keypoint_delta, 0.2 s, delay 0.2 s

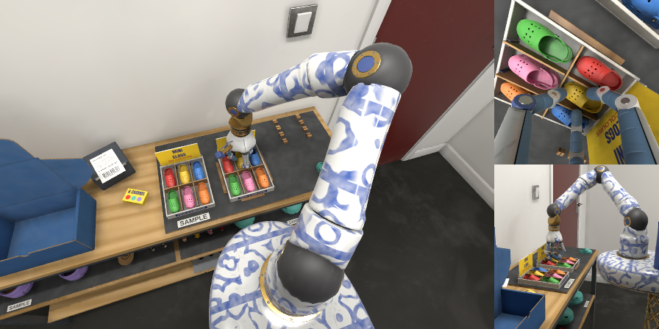R -18 679 479, 0 100 0, -30 0 95, 34, tips 0 -25 146, 22 12 146, -22 12 146. Base. Head -17 56. Camera 733, 0 83 56, 100 0 0

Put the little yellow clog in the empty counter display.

R500497500501500496498500504t500500500i500500500m499501500 B500500500
